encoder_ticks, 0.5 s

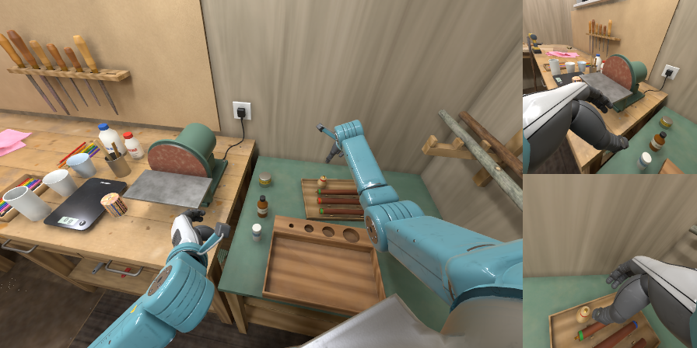R joints 38 24 7 64 -8 -69 63, 583 -530 199, 29 9 -95, 30 -95 0, 55, tips 15 12 125, 21 82 125, 4 81 125. L joints 26 12 -65 125 -22 -92 116, 405 -27 284, 44 -60 -67, -80 -60 0, 63, tips 15 -8 125, 21 -86 126, 4 -86 125. Torso joints 450. Base. Head -22 44. Camera 105 -31 711, 67 -27 -69, -38 -93 0
2479,2317,2132,2775,1960,1262,2769,55,15,12,125,21,82,125,4,81,125,2347,2190,1313,3473,1801,997,3371,63,15,-8,125,21,-86,126,4,-86,125,450,0,0,2048,1797,2549

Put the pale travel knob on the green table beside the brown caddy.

2473,2309,2158,2815,1954,1244,2751,55,15,12,125,21,82,126,4,82,125,2353,2187,1307,3490,1788,982,3365,63,15,-8,125,21,-86,126,4,-86,126,399,0,0,2048,1796,2549
